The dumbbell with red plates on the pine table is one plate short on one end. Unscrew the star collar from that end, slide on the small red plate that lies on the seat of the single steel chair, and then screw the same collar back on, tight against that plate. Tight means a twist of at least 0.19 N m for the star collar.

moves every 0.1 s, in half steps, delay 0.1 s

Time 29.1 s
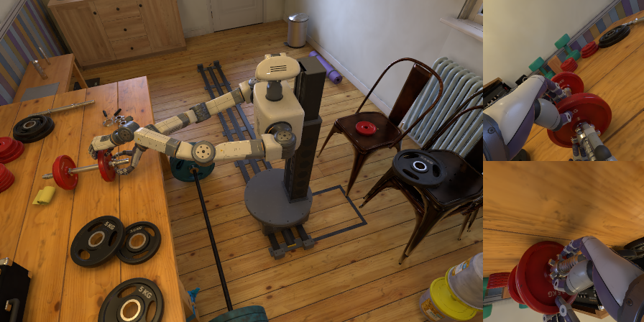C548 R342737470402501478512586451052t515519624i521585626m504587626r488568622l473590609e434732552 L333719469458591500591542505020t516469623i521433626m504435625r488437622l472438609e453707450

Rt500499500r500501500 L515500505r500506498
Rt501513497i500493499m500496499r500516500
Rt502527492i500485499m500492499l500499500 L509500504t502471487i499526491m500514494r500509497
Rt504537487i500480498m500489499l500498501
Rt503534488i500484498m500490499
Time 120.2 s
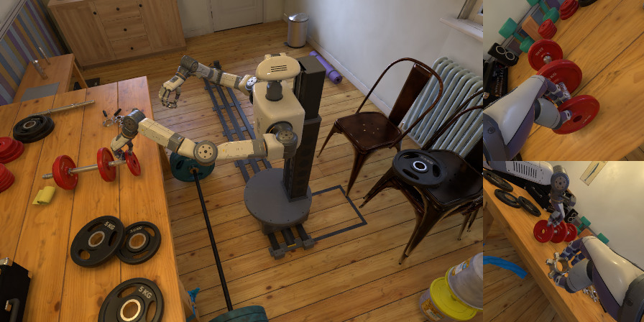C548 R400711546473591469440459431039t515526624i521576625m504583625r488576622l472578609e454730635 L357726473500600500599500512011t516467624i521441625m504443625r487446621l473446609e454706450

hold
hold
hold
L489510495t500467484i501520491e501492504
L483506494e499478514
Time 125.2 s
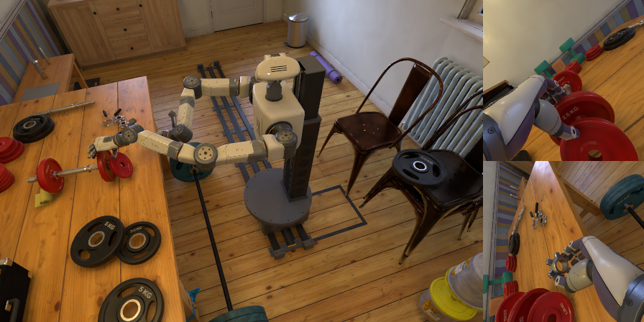C548 R371734505403510479488558581039t515526624i521576625m504583625r488576622l472578609e426706573 L333719468453588498588547506064t515504624i521425625m504426625r487425622l472410609e455708447

R488510464514498509500 Lt499500500i500498500m500505500r500505500
R487512458512500509500 L500500498500500500500t500501500i500502500m501500500r500505500
R486512454512500509500 Lt500490501i500508499m500502499
R484512453510500508500 Lt501476501i500514497m500505498r501504499l500501500
R486510454510498508500 Lt502462498i500519495m500509497r501506498
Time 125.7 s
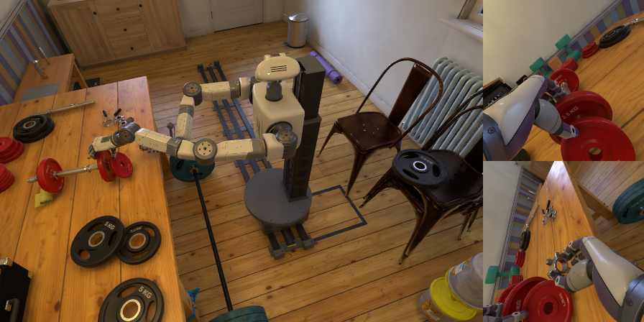C548 R367736495402504479483546587039t515526624i521576625m504583625r488576622l472578609e427707560 L333719468457590500590543505058t515500625i521426625m504428625r487431622l472410609e454705451

R489510459510498508500 Lt502462497i499519495m500509497r501506498l500502501
R489508467509500506500 Lt501464495i499519495m500509497r500504499l500503501
R492506482 Lt502468488i499523494m500515498r500502500
R497500493502500502500 Li499528492m501518498l500501500
Li499529491m501518497r500502500
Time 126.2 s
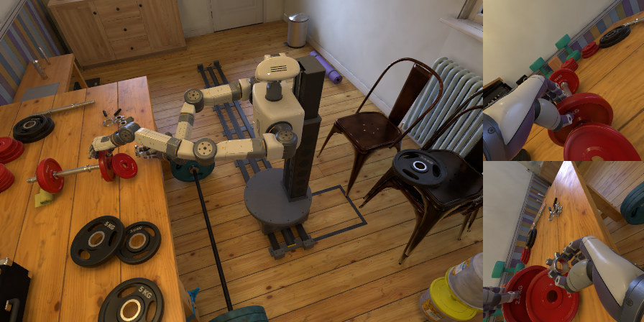C548 R365738487402501479481539590039t515526624i521576625m504583625r488576622l472578609e430710549 L333719468457590500590543505021t516473624i521437625m504439624r488437620l472414610e454705451

R500500502 Lt502473489i498529489m501517494
Lt501471489i496526489m500515494r500502500
Lt501470489l500501500
L500500500
Lr500502500
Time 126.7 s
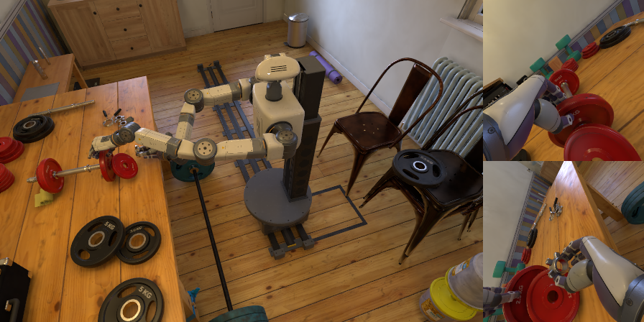C548 R365738487402500478480539590039t515526624i521576625m504583625r488576622l472578609e430710549 L333719468457590500590543505019t516476624i519440626m503443626r488440620l472414610e454705451

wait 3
Lm502514492r500502500l500501500
hold
hold
R502498502 Lt500471490i500524490m500513493
R506496512497500497500 Lt500486496i501512496m500507497
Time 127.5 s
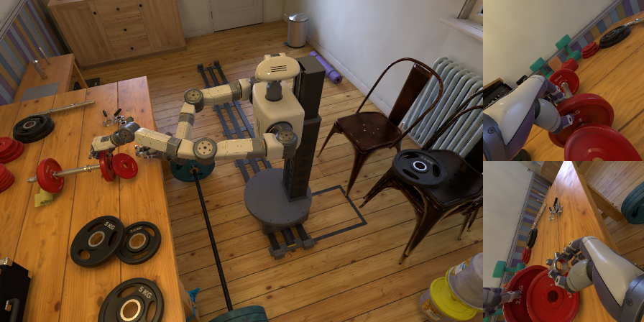C548 R365738487402500478480539590039t515526624i521576625m504583625r488576622l472578609e430710549 L333719468457590500590543505019t517476624i519441626m505443626r488442621l472415610e454705452

R509494525493500494500 Lt499500500i499500500m500499500r500499500
R512490538491500494500 L502506502t499502500i497498500m501497500r500497500l500497500
R516488547490500492500 L502510502t499504500i498496500m500496500r500495500l500496500
R518486549488500491500t501532488 L502514500t499509500i499486499m500487499r500490500l500492498
R517486551488502491500 L500510498t498495501i501501499m500501499r500503501l500503500
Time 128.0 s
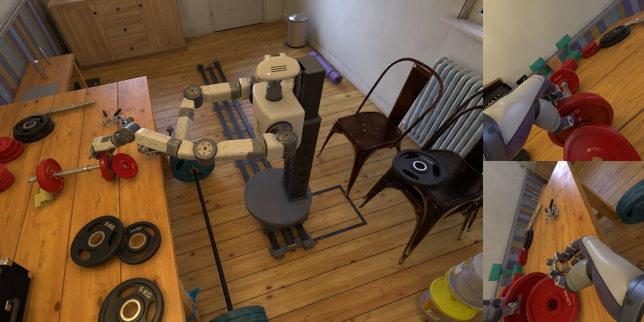C548 R367736494402503478482545587039t515526624i521576625m504583625r488576622l472578609e428708557 L333720468457590500590543505025t517479624i520437627m504440626r488440621l472412610e454705451

R517486551488502491500 L500510498t498494501i502505499m500502499r500503501l500504500
R516488549488502489500 L500508500t499493500i501504499m500502499r500499500l500505500
R515488544490500492500 Lt500493500l500504500
R511492533491500494500 Ll500505500
R506496518 Ll500505500
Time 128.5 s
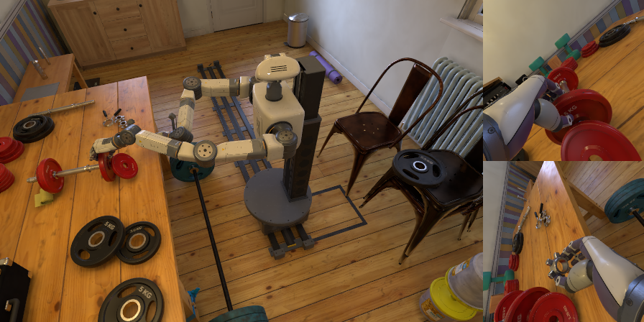C548 R371734506403509478487555582039t514526624i521576625m504584625r488576622l472578609e426706572 L333722468457590500590543505026t515475624i521433626m504435625r488435621l472416609e454707450

R503498507 Lt500494498i500506499m500503499l500512500
Lt502481493i500514496m500508497r500502500l500518500
Rt504532488m502479495 Lt503469487i500521493m500511496r500504499
Lt504466485i499522492m500511495r500504499
Li499522492m501511495r500504499
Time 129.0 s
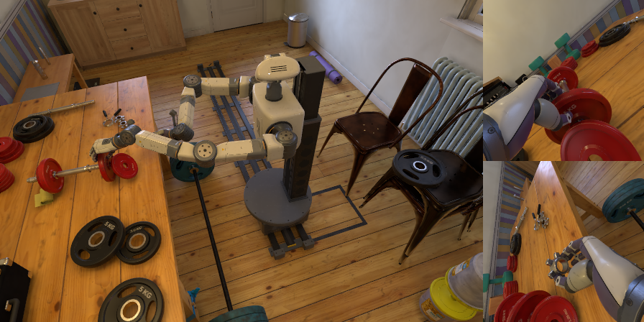C548 R372733508403510478488557581039t514526624i521576625m504584625r488576622l472578609e426706575 L333722468457590500590543505021t515470624i521433625m504435625r488435621l472434609e454707450

Ll501503499
Lm501512496l501504499
hold
L502498500500500502500
L508498502500502502500
L512498503498504502500
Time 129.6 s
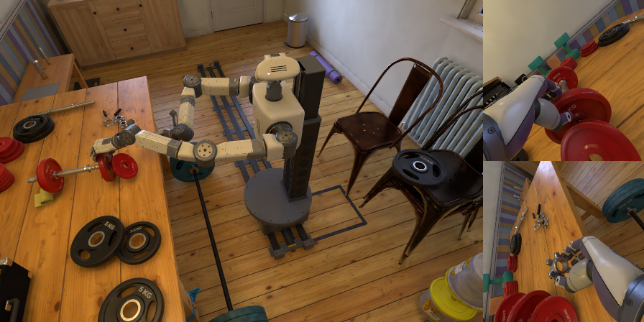C548 R372733508403510478488557581039t515526624i521576625m504584625r488576622l472578609e426706575 L333722468458591500590542505020t516470624i520433625m504436625r488436621l472435609e454707451

L514498501498504502500
L514498501498504502500
L514496503498504502500
L516494504t501469486i500523492r500503499
L518492504500502500500
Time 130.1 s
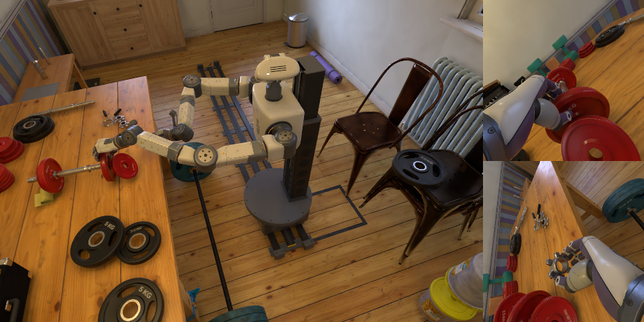C548 R372733508403510478488557581039t515526624i521576625m504584625r488576622l472578609e426706575 L335722468457590500590543501019t517468623i520432625m504435626r488437621l472437609e455709445

L520492504t500472487i500526491m500514494
L523490505t502471486i500524492m500512495
L525488506
L527488508
L529486509
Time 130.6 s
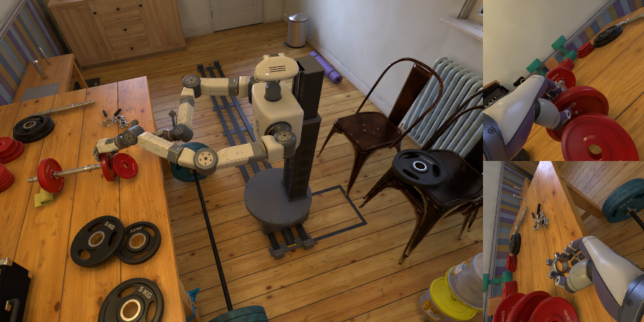C548 R371734508403510478488557581039t515526624i521576625m504584625r488576622l472578609e426706575 L337722468458591500591542500018t518463622i521428626m504432626r487434622l472434609e456710442

L531486509
L529486509
L527486508
L527486508
L531486509
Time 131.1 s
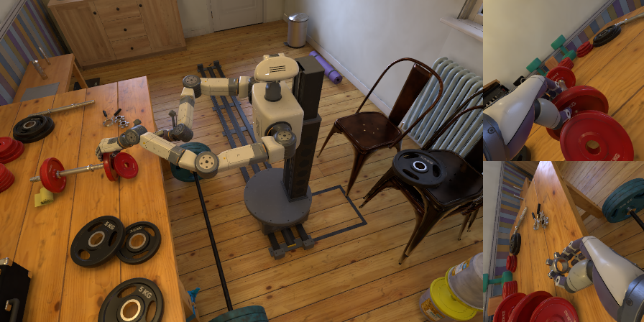C548 R371734508403510478488557581039t515526624i521576625m504584625r488576622l472578609e426706575 L340722468458591500591542500018t518463622i521427626m504431626r487433622l472434610e457711438

L533486509
L531488509
L527488508
L523488509
hold
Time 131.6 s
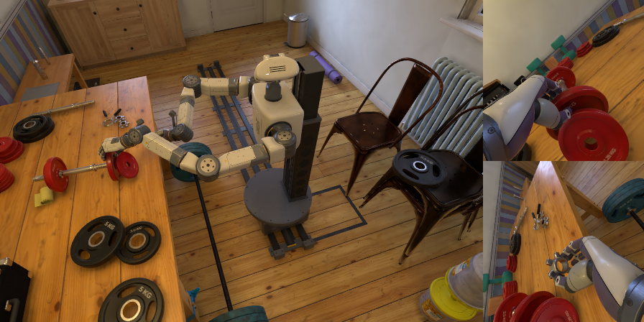C548 R371734508403510478488557581039t515526624i521576625m504584625r488576622l472578609e426706575 L343722469458591500591542500018t518463622i521428626m504431627r487433622l472434610e458712435

hold
hold
hold
L515488507
L511488507
L503488505
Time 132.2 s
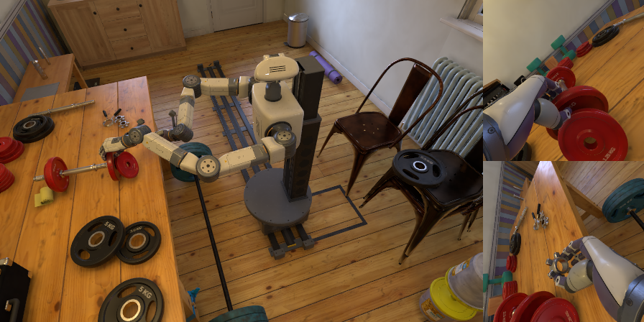C548 R371734508403510478488557581039t515526624i521576625m504584625r488576622l472578609e426706575 L343722469458591500591542500018t518463622i521428626m504432626r487433622l472434610e459712435

L497490503
L492490500
L488490499i499524492m501512495r501504499l501503500
L484490498
L484488498
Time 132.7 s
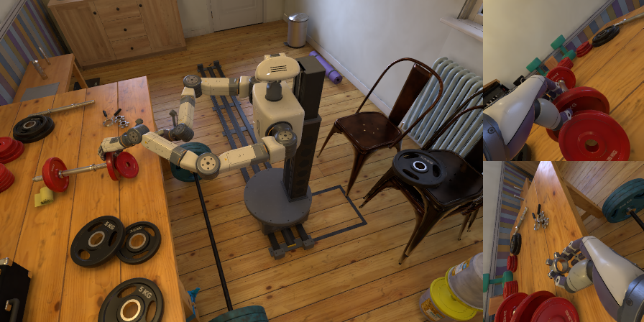C548 R372733508403510478488557581039t515526624i521576625m504584625r488576622l472578609e426706575 L342722468459591500591541500018t518466622i521431626m504434626r487436621l472436609e458712438

L484486498i499522493m500510496
Rt504532488 L488484499
L492482500
L494482501
L494482499
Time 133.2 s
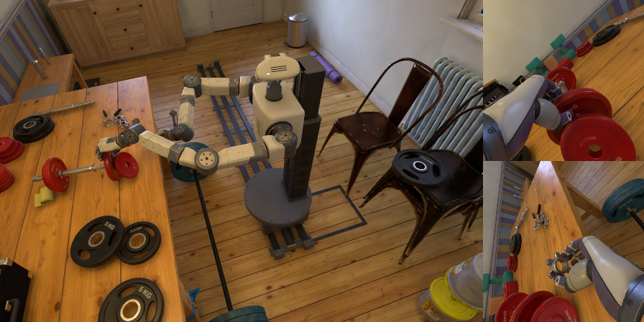C548 R372733508403510478488557581039t515526624i521576625m504584625r488576622l472578609e426706575 L339721468460591500591540500019t518468623i520432626m504436626r488437621l472437610e456710442

hold
Lt501467485i501519494m501507497l500502499
hold
hold
L498482502
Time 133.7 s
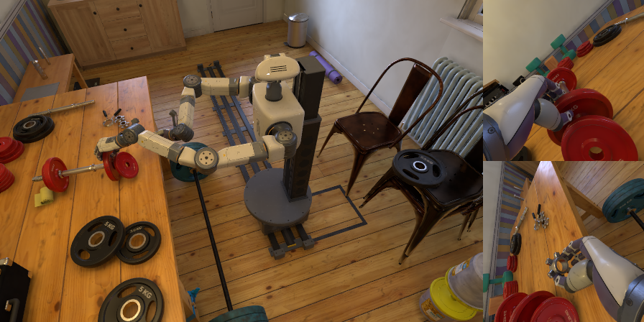C548 R372733508403510478488557581039t515526624i521576625m504583625r488576622l472578609e426706575 L338721468459591500591541500020t518469623i521433626m504436626r488437621l472439609e456709443

L496480501
L496476501
L496474499
L498472502
L498470502
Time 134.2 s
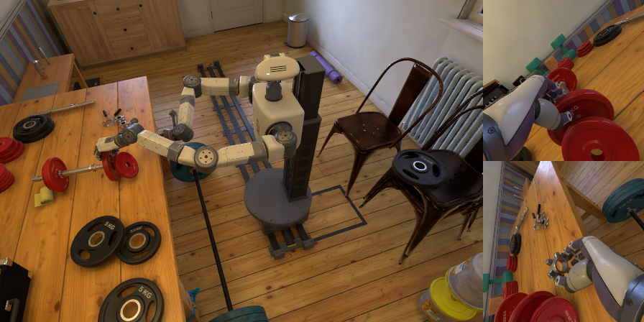C548 R372733508403510478488557581039t515526624i521576625m504583625r488576622l472578609e426706575 L337721468460591500591540500020t518470623i522433626m504436626r488437621l472439608e456708444

L500468502t501465484i499518494r499502500
L500468502t501466485i498521493m500510496r500504499
hold
hold
hold
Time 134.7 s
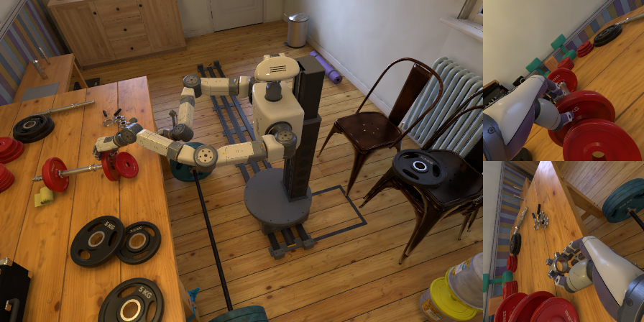C548 R372733508403510478488557581039t515526624i521576625m504583625r488576622l472578609e426706575 L337720468460591500591540500021t518472624i520435626m504437626r488438621l472439608e455708445

Lt502464484r500504499
hold
L502470500501498506500
L502468500503496507500
L500464500503494507500
L500462500
L498462500
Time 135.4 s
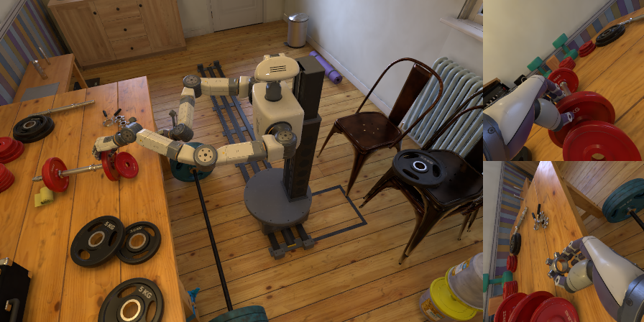C548 R371734508403510478488557581039t515526624i521576625m504583625r488576622l472578609e426706575 L336719468459591500591541503020t518472624i520436626m504438626r487439621l472439608e455707445

L496466499r500504499
L496466501
L496464501
L494464499r501504499
L492466500
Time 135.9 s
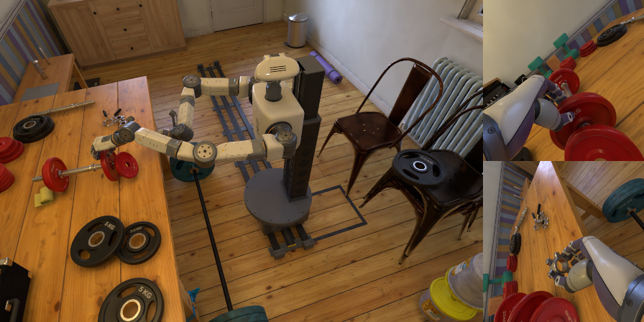C548 R372734508403510478488557581039t515526624i521576625m504583625r488576622l472578609e426706575 L335718467460591500591540504021t519473624i519436626m504438625r487440621l472439608e455705449

L496468501
hold
hold
L500468500
R503496497 L501468496 B500500498
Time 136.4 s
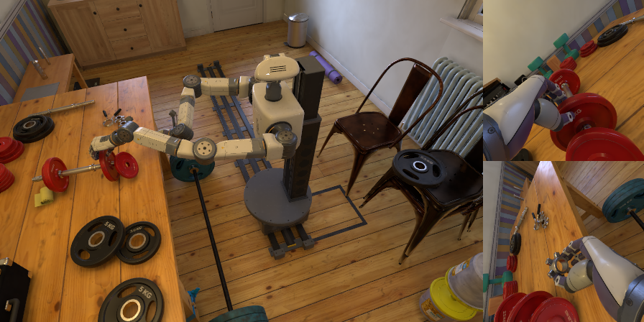C548 R372734508403510478488557581039t515526624i521576625m504583625r488576622l472578609e426706575 L334718467460591500591540504021t519473624i519436626m504438625r488440622l472439608e454704452

R504496491500498500500 L505468489498498508500 B500500496
R506496483 L509470479 B500500493
R508496475500496500500 L511470470499496506500 B500500490
R507496469500494500500 L515470460501494506500 B500500487
R506496462500492502500 L517470453501492506500 B500500484
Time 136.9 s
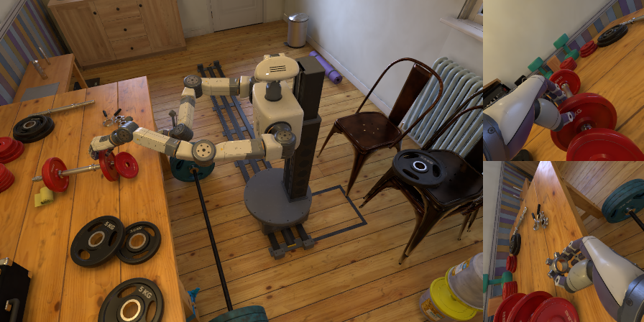C548 R372734508403511478488557581039t515526624i521576625m504583625r488576622l472578609e427706575 L333718467460591500591540503021t520473624i519436626m504439625r488440622l472439608e454705450

R508496457500492502500 L519470445501492506500e513496443 B500500482
R511496453500492500500 L519470441499492506500 B500500480
R511496451500492500500 L523470435499492506500 B500500479
R510496447500490500500 L523470433498492508500 B500500478
R508496444500490500500 L524470430501490506500 B500500477
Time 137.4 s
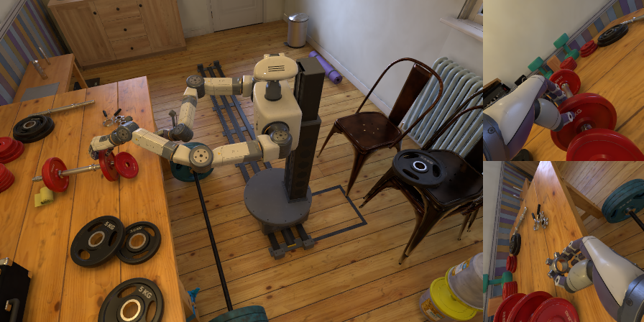C548 R371734508403510479488557581039t515526624i521576625m504583625r488576622l472578609e431706575 L333718467460591500591540504020t520473624i519436626m504439625r488440622l472439608e451707443

R510496445500490500500t502532487 L524470430501490506500 B500500476
R510496445500490502500 L524470430501490506500 B500500476
R510496445500490502500 L524470432499492506500 B500500477
R510496447500490500500 L523470433501492506500 B500500478
R509496453500492500500 L522470439501492506500 B500500480
